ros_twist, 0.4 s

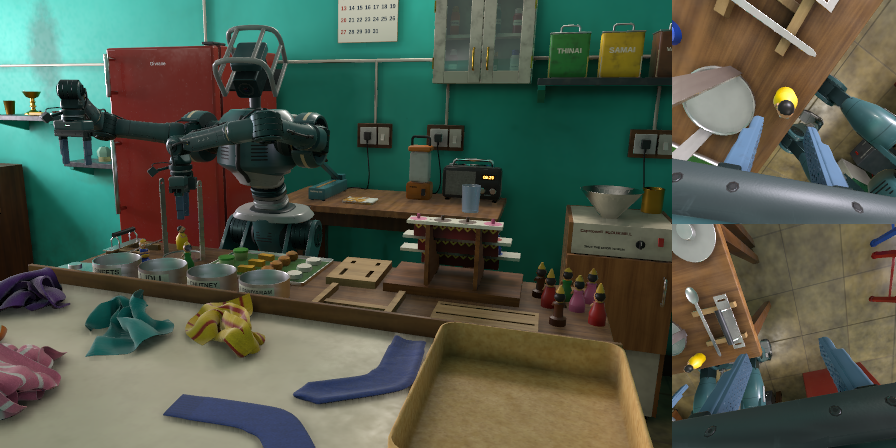R 444 -394 271, 0 0 -100, 0 -100 0, 75. L 348 -90 111, 0 0 -100, -95 -33 0, 45. Base. Camera 1822 944 475, -92 -33 -22, -34 94 1

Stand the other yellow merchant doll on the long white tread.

right_twist: {linear: {x: 0.000, y: 0.000, z: 0.000}, angular: {x: 0.00, y: 0.00, z: 0.00}}
right_gripper: {position: 0.075}
left_twist: {linear: {x: 0.004, y: -0.009, z: -0.022}, angular: {x: 0.00, y: 0.00, z: 0.00}}
left_gripper: {position: 0.045}
cmd_vel: {linear: {x: 0.000, y: 0.000}, angular: {z: 0.000}}
